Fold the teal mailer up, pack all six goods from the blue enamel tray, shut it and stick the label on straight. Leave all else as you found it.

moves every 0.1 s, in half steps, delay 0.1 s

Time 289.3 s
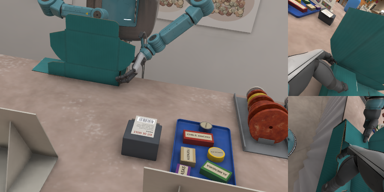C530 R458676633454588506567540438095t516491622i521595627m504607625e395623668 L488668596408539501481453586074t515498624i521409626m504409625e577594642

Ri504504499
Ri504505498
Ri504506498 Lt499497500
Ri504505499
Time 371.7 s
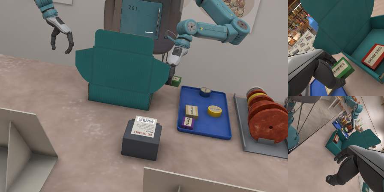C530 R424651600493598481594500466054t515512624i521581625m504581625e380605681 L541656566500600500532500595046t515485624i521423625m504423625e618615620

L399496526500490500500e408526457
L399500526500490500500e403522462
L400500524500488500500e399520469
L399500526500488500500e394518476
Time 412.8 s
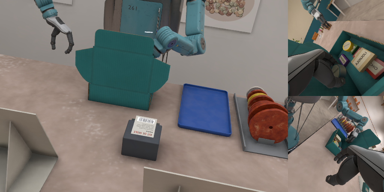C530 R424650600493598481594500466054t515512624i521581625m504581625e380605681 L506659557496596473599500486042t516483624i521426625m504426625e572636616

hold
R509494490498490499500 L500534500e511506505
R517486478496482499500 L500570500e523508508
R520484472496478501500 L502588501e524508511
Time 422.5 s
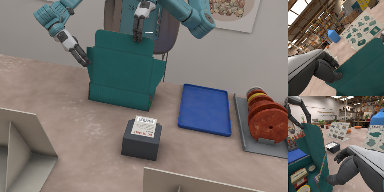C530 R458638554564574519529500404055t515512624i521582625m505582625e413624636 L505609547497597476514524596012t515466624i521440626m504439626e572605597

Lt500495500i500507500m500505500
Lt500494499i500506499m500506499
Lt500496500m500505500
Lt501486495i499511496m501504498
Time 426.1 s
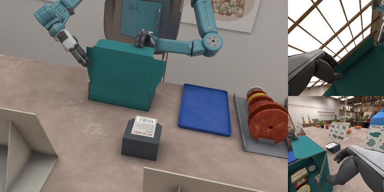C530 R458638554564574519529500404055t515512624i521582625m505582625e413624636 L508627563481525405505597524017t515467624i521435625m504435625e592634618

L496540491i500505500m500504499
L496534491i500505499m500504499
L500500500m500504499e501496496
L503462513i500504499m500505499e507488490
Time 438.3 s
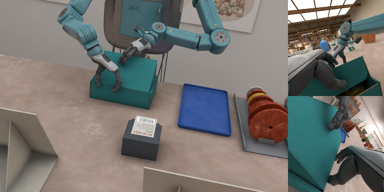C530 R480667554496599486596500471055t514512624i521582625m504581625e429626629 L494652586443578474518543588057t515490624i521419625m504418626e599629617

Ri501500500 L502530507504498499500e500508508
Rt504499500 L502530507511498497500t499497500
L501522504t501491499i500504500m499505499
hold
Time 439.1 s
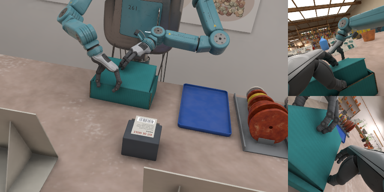C530 R480667554496599486596500471055t515512624i522582625m504581625e429626629 L494658589444579476518540590058t515491624i521422625m505414625e599630619

L499500496516500494500t501494500i500498500m499505500
L499496496530498490500t500498500i500494500m499502500
Ri499500500 L499492496537498486500t500501500i500492501m499500501
L500492494537498486500t500501500m499500501
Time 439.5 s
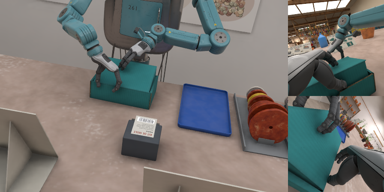C530 R480667554496599486596500471055t515512624i522582625m504581625e429626629 L494657589447583484519530593060t515492624i521420625m505414625e598628616

Rt503499500 L500492494537500486500i500497500e481462464
L499492496537500486500m499499500e481462465
R500500500500502500500t502500500 L497490495537500488500m499500500e479464471
L497490495535500487500
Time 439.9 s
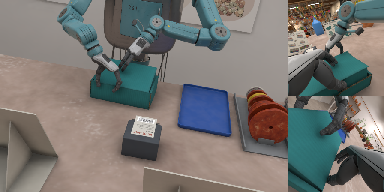C530 R480667555496599487596500471056t517511624i521582625m504581625e428626629 L495655588456589507520502598064t515493624i521414625m504413626e594620608

L497490495535500487500m499502500
Rt501501500 L497492497530500488500
Rt500501500 L499502502510500494500
L501512511487498501500m499503500
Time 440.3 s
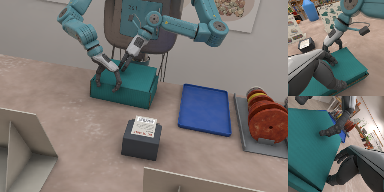C530 R480667554496599487596500471056t517511624i521582625m504581625e429626629 L494653588464589529519477595065t515493624i521414625m504412625e590614604

Rt499501500 L504520516472498504500
L503524518467500507500m500503500
Rt499501500 L503528518466500509500m500503500
L503530518469500508500e514532523
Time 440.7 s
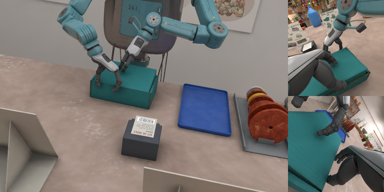C530 R480667555496599487596500471055t516511624i521582625m504581625e429626629 L495656589462591514519493598064t515493624i521414625m504413625e591618606

L502532515480500505500
R498496499 L501532511489500503500
R494474492 L500522506
R488446484 L501506502
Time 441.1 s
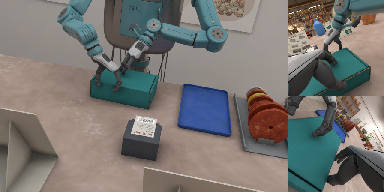C530 R480667555496599487596500470055t516512624i521582625m504581625e428626629 L495662591459591499519510598064t515493624i521414625m504413625e593624611

R480422488 L504488501
R478412498 L508468500
R487440503 L515444498m500500501
R495478503 L520436495m500499500e517462484
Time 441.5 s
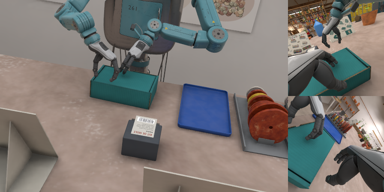C530 R477652553496599486596500471055t516512624i521582625m504581625e426620626 L496660592458591498519510598063t515493624i521414625m504415625e594623610

L513458497m500498500
hold
hold
hold
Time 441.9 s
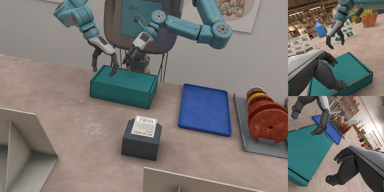C530 R476649553496599487596500470055t516512624i521582625m504581625e425619626 L499651591458591498519510598064t515493624i521414625m504414625e596618608

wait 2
Li500499500m500501500
Lt500505501i498494501m500513496
Lt500512500i496487500m501534479
Lt500516499i495486499m502538461
Lt500514498i496488498m502526460
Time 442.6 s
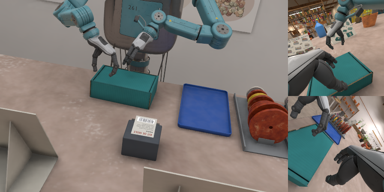C530 R476649553496599487596500470055t516512624i521582625m504581625e425619626 L499651591458591498519510598065t515498625i519406626m504431619e596618608

hold
hold
Lm500501494
Lm500500495
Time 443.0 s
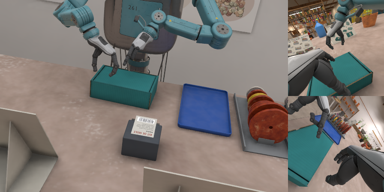C530 R476649553496599487596500470055t516512624i521582625m504581625e425619626 L499651591458591498519510598071t515512623i515395624m506457579e596618608

R495506517504498499500t500506500i501494500m500494500 L509498482497508497500t501495501i500505501
R484516549511492497500t500511500i501489500m500489500 L524494453492522492500t501490501i500510501
R477522575517488492500t500504500i500495500m500496500 L534490431489530488500t500488501i500512501
R473524580517488492500t500510499i499494499m500497499 L538488425487534486500t500487500i500514500
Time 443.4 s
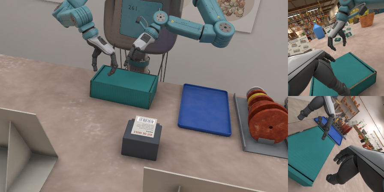C530 R475650558497599490596500473044t516517624i521576626m504576625e423621628 L501651587461592499527512596063t515507624i515401625m506457574e600615608

R480520563514490494500t499500500i500497500m500498500 L538488424487534486500t500488500i500513500
R491510533t499503500i500496500m500495500 L540488424487534488500t500488500i500513500e530442496
Rt500505500i500496500m500498500 L540488424487534488500t500487500i500513500
Rt502522495i500487497m500494498 L540488426487534486500t500488500i500512500
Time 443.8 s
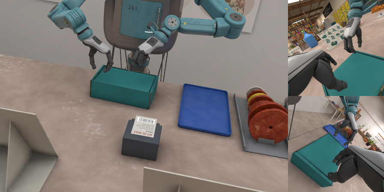C530 R471654571502600499598498479034t515522624i521571625m504571625e416625635 L510648570470595499551517584039t515491624i515418625m506457574e608603607

Rt501500500i500499500m500499500 L537488427487532486500t500490500i500510500
Rt499495501i500504501 L538490425485532487500t500491500i500504500
Rt499490502 L540490426485534487500t500500499i500503500
L540490426487534486500t501487497i502516496m500500498
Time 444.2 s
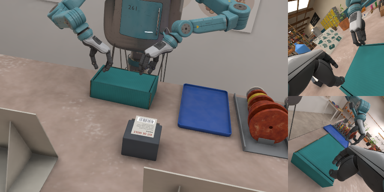C530 R471654571502600499598498479027t515527624i521568625m504569625e416625635 L520646552480598495574519565019t515477624i515430625m506457574e609591605

L532492432485524494500t500498500i500502500m500499500
L523502442481506509500t501488498i501509498m500500499
L519512447478490519500t499503502i498493502m500500501
R500500500 L517514449476484525500t499504501i499494501m500500501
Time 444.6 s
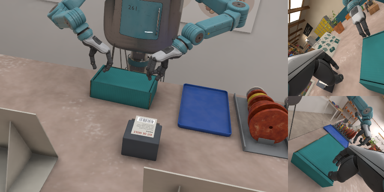C530 R471654571502600499598498479030t515524624i521569626m504569625e416625635 L525645539480597487581524553009t516471623i516437624m506456573e608592604

L512514451476482526500e506530510
L510518451478482527500e498532506
L509516453478484525500t500501500e492540506
L509514455481484524500e486562513
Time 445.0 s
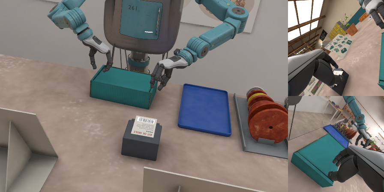C530 R471654571502600499598498479030t515524624i521569626m504569625e416625635 L528648528466588468568547557015t515474624i515432625m506456574e609599606

L508510458481486522500e476590525
L507512460482486520500e462610533
L509514461482486518500e446610537
L511516468485488517500e443588532
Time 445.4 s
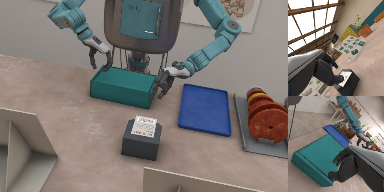C530 R471654571502600499598498479030t515524624i521569626m504569625e416625635 L529649518456576452553565555016t515475624i515432625m506456574e604617611

L509510484491492510500e464546519
Le488514507
hold
L498500499
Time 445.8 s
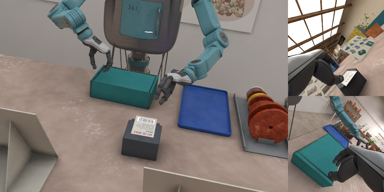C530 R471654571502600499598498479030t515524624i521569626m504569625e416625635 L531651513454570445544572554016t515475624i515432625m506456574e596628615

hold
L500498500
Re497506497 L500496500e512500495
R500498500e495510495 Le519500491
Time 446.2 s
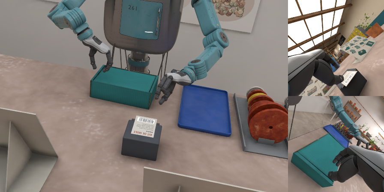C530 R471654571502600499598498479030t515524624i521569626m504569625e416625635 L531651513454569445544572554016t515475624i515432625m506456574e596629615

Re494514492 Le524498488
Re494516492 Le525494486
Re494518490 Le530490483
Re495520488 L500498500e531482478
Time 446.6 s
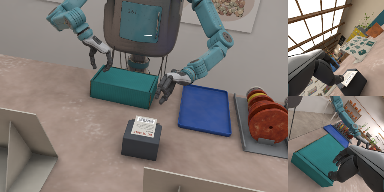C530 R471654571502600499598498479030t515524624i521569626m504569625e415628633 L530651513454570445544572554016t515475624i515432625m506456574e600628613

Re493522488 Le532474476
Re493522488 Le530470475
Re496520486 Le525472476
R500500500e496520486 Le520476481
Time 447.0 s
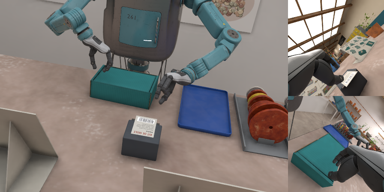C530 R471654571502600499598498479030t515524624i521569626m504569625e414632631 L530651513454569445544572554016t515475624i515432625m506456574e607623608

Re495518488 L500500500e515482483
Re497516489 Le510488486
R500500500e498514491 Le509492490
R500502500e498510493
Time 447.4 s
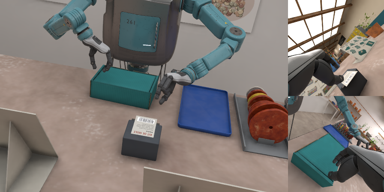C530 R471654571502600499598498479030t515524624i521569626m504569625e413636628 L531651513454569445544572554016t515475624i515432625m506456574e611619604

Re499506496 L500502500
hold
hold
hold
Le499490496
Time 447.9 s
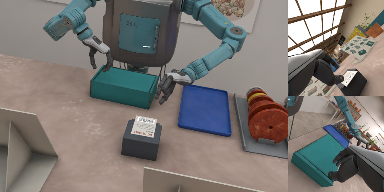C530 R471654571502600499598498479030t515524624i521569626m504569625e413638627 L531651513454570445544572554016t515475624i515432625m506456574e611619603

Le498476491
Le497468489
Le495466488
Le491462487
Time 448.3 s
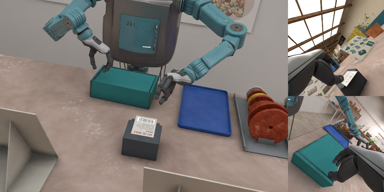C530 R471654571502600499598498479030t515524624i521569626m504569625e413638627 L531651513454569445544572554016t515475624i515432625m506456574e611615602

L498500499e487458486
Le487458488
Le483458487
Le484462489
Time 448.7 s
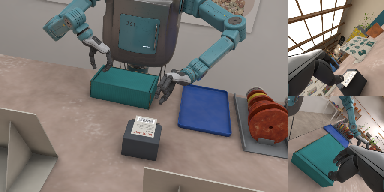C530 R471654571502600499598498479030t515524624i521569626m504569625e413638627 L530651513454569445544572554016t515475624i515432625m506456574e609606599

hold
hold
hold
hold
L496524499492500506500
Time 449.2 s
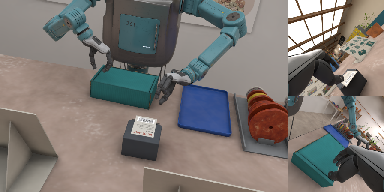C530 R471654571502600499598498479030t515524624i521569626m504569625e413638627 L530651513454569445544572554016t515475624i515432625m506456574e607601598

L493548496484500512500
L491562493481500515500e467564491
L488558490481500515500
L480548484484502514500
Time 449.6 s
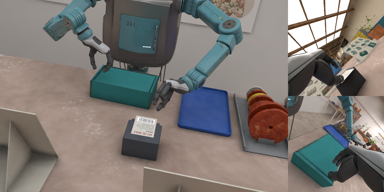C530 R471654571502600499598498479030t515524624i521569626m504569625e413638627 L529659512449561439539579547016t515475624i515432625m506456574e603611597

L472534473487502511500
L467520464492500506500
L467510464
L479502478
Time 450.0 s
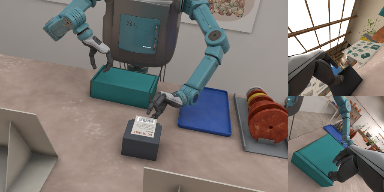C530 R471654571502600499598498479030t515524624i521569626m504569625e413638627 L523666506444550434533586538016t515475624i515432625m506456574e590622594

L492500492
L501500498
Lt500497500i500502500
Lt500495500i500504500
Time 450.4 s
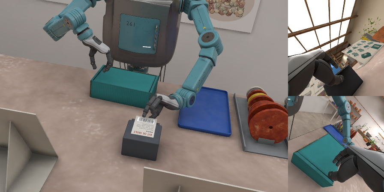C530 R471654571502600499598498479030t515524624i521569626m504569625e413638627 L521666504444550434533587538016t515475624i515432625m506456574e585624593

Lt500495500i500504500
Lt500496500i500504500
Lt500496500i500504500
Lt500496500i500504500
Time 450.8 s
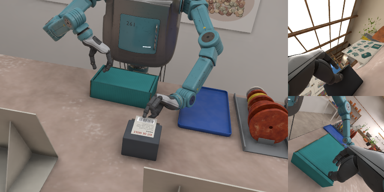C530 R471654571502600499598498479030t515524624i521569626m504569625e413638627 L521666503444550434533586538009t515470624i516436625m506456574e585624593

Lt500496500i500505500
Lt500496500i500505500
Lt500496500i501505500
Lt500496500i501505500
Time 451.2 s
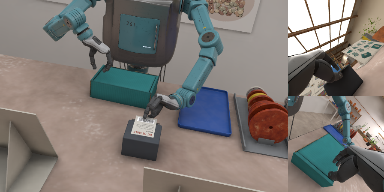C530 R471654571502600499598498479030t515524624i521569626m504569625e413638627 L521666503444550434533586538001t515465624i516441626m506456574e585624593

Lt500496500i501505500
Lt500496500i500505500
Lt500498499i500503499
Lt500494498i501507497m500500499
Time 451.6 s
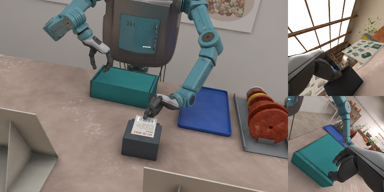C530 R471654571502600499598498479030t515524624i521569626m504569625e413638627 L521666504444550434533587538000t515462625i516445626m506456574e585623593

Lt501489496i502512495m500500497
L500502500500500500500t501486495i502511495
Li502510495m500500497
L500506500m500500497
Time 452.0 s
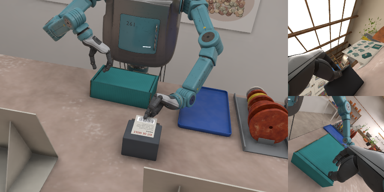C530 R471654571502600499598498479030t515524624i521569626m504569625e413638627 L521666503444549434532587538000t515461624i517449625m506456572e585623593

Lm500500497
hold
Lt501491497i502513495m500500497
L500502500
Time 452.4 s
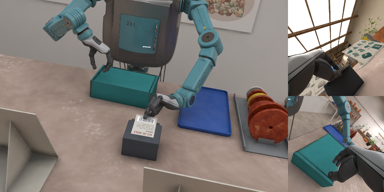C530 R471654571502600499598498479030t515524624i521569626m504569625e413638627 L521666503444550434532587538000t515459623i516446625m506456568e585624593

L501498502
L503494503m500500497
L505490505
L507482510
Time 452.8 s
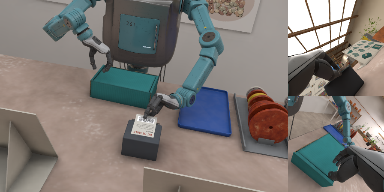C530 R470654571502600500598498479030t515524624i521569626m504569625e413638627 L521665504444550434532587538000t515459624i516447625m506456565e586623593

L509474511t501490496i502512495m500499498
L509466511e531470500
L513440514503500505500e543456502
L514416523506498510500e558448508
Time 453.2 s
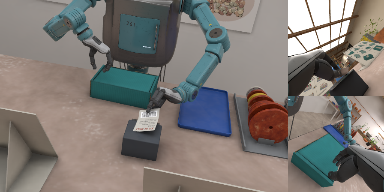C530 R471654571502600499598498479030t515524624i521569626m504569625e413638627 L523659506444550434532587538000t515459623i517448625m506455563e592619594

L509414540507498512500e565452519
L500424560506500514500e564462524
L483452581506500514500e550478522
L471480594506498514500e534496518
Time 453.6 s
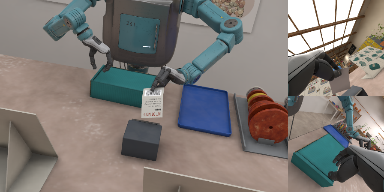C530 R471654571502600499598498479030t515524624i521569626m504569625e413638627 L524642516441547435523587543000t515459623i517448625m506455563e605609598

L463498600506498514500e523508515
L463504602506500514500e512514510
L463502600506500514500e503516505
L463504600508500515500e496522501
